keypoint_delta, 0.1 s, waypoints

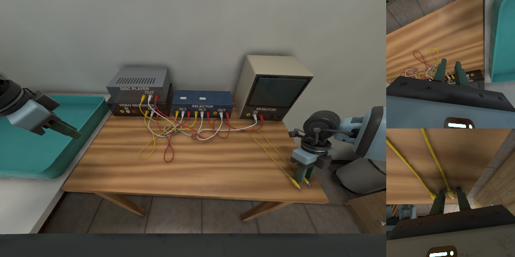R 402 465 177, 13 91 -39, 94 1 33, 29. L -336 276 230, 15 97 20, -82 0 57, 21. Base. Head 0 49. Camera 481, 0 75 66, 100 0 0

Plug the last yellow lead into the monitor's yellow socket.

R500502500500500499500500499 L501501500499499500499499500 B500500500 E499500
